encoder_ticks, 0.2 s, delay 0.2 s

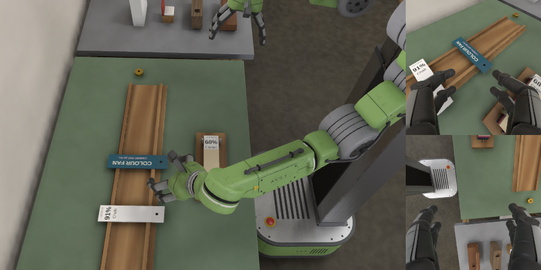R joints -2 -61 86 96 119 156 120, 344 -168 212, 10 9 -99, 99 -5 9, 126, tips 18 -74 147, 18 74 147, -18 74 147, -18 -74 147. L joints 25 -25 62 56 70 -95 46, 537 227 86, 48 -49 -72, -70 -71 1, 68, tips 18 42 146, 18 -42 147, -18 -42 146, -18 42 146. Torso joints 764. Base. Camera 476 651 931, -3 -55 -84, -100 2 3
2029,1359,3032,3137,3400,3821,3416,126,18,-74,147,18,74,147,-18,74,147,-18,-74,147,2328,1768,2752,2687,2844,973,2576,68,18,42,146,18,-42,147,-18,-42,146,-18,42,146,764,0,0,2048

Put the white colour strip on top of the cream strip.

2030,1359,3032,3136,3400,3821,3415,126,18,-74,147,18,74,147,-18,74,147,-18,-74,147,2299,1787,2730,2691,2696,1162,2684,68,18,42,147,18,-42,147,-18,-42,146,-18,41,146,764,0,0,2048
